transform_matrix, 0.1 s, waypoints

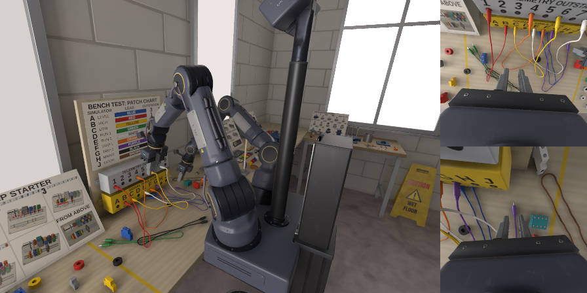R 606 -215 77, 34 7 -94, 19 -98 -1, 20. L 518 76 262, 26 0 -96, 0 -100 0, 21. Base. Camera -167 678 679, 47 -82 -32, -86 -51 4
right matrix: 0.921 0.186 0.343 0.606 0.172 -0.983 0.070 -0.215 0.350 -0.005 -0.937 0.077; gripper: 0.020
left matrix: 0.965 -0.004 0.264 0.518 -0.004 -1.000 -0.003 0.076 0.264 0.002 -0.965 0.262; gripper: 0.021
base: 0.000 0.000 0.000

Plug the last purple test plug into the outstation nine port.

right matrix: 0.921 0.185 0.343 0.609 0.172 -0.983 0.070 -0.215 0.350 -0.005 -0.937 0.060
left matrix: 0.965 -0.004 0.264 0.518 -0.003 -1.000 -0.004 0.077 0.264 0.003 -0.965 0.263
